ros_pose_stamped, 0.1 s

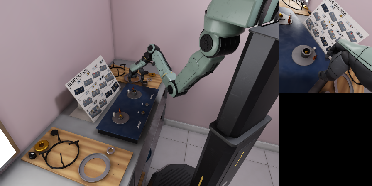R 631 32 122, -2 1 -100, 44 90 0, 38, tips 19 17 149, 20 95 150, 8 52 88, -13 48 78. Base. Camera -322 630 865, 66 -44 -61, -54 -84 1
pose: {position: {x: 0.6312, y: 0.0322, z: 0.1223}, orientation: {x: -0.227, y: -0.974, z: -0.004, w: 0.013}}
gripper: {position: 0.0380}
thumb: {thumb_x: 0.0193, thumb_y: 0.0166, thumb_z: 0.1485}
index: {index_x: 0.0197, index_y: 0.0954, index_z: 0.1501}
middle: {middle_x: 0.0077, middle_y: 0.0520, middle_z: 0.0876}
ring: {ring_x: -0.0133, ring_y: 0.0481, ring_z: 0.0780}
base: {forward: 0.0000, left: 0.0000, turn_left: 0.000}

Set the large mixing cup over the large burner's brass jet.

pose: {position: {x: 0.6570, y: -0.0050, z: 0.1129}, orientation: {x: -0.300, y: -0.954, z: -0.003, w: 0.005}}
gripper: {position: 0.0385}
thumb: {thumb_x: 0.0194, thumb_y: 0.0165, thumb_z: 0.1485}
index: {index_x: 0.0198, index_y: 0.0957, index_z: 0.1502}
middle: {middle_x: 0.0076, middle_y: 0.0522, middle_z: 0.0890}
ring: {ring_x: -0.0133, ring_y: 0.0482, ring_z: 0.0793}
